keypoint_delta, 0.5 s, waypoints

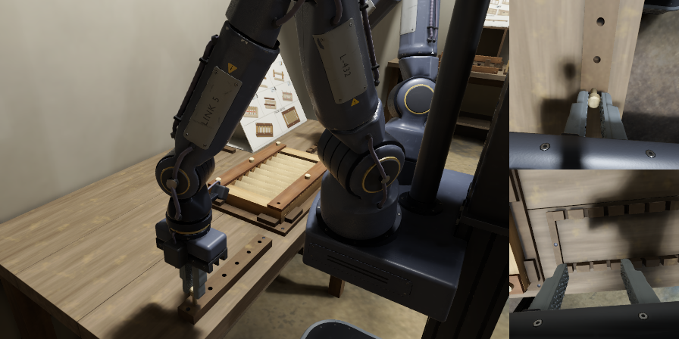R 275 374 1194, 0 100 0, 54 0 84, 60. L -91 462 478, 0 100 0, 84 0 -55, 14. Base. Camera 1338, 1 44 90, 100 -2 0

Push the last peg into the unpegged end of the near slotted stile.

R500500500500500500500500500 L502468503488500508511500493 B500500500
